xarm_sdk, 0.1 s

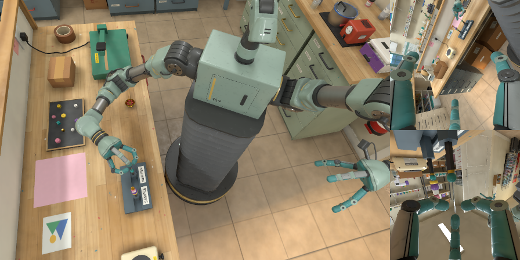R 416 -266 153, 36 92 -13, -73 37 58, 26, tips 0 -21 133, 18 10 133, -18 11 133. L 329 351 382, 38 -79 -49, -89 -18 -41, 142, tips 0 82 147, 71 -41 147, -71 -41 147. Base. Camera 655 -37 1037, -47 -5 -88, -30 95 11
right.set_servo_cartesian([416.4, -265.7, 152.7, 102.6, 53.9, 168.8])
right.set_gripper_position(153)
right.move_thumb(0.0, -20.6, 132.9)
right.move_index(17.8, 10.5, 132.9)
right.move_middle(-18.1, 10.9, 133.1)
left.set_servo_cartesian([329.3, 351.4, 382.3, -139.8, -50.5, -111.7])
left.set_gripper_position(850)
left.move_thumb(0.0, 82.0, 146.6)
left.move_index(71.1, -41.0, 146.5)
left.move_middle(-71.1, -41.0, 146.5)
base.move(0.0, 0.0, 0.0)

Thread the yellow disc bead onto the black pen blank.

right.set_gripper_position(154)
right.move_thumb(0.0, -20.8, 132.9)
right.move_index(17.8, 11.0, 132.8)
right.move_middle(-18.1, 11.0, 133.0)
left.set_servo_cartesian([329.3, 351.4, 382.3, -139.6, -50.5, -111.8])
base.move(0.1, 0.1, 0.0)
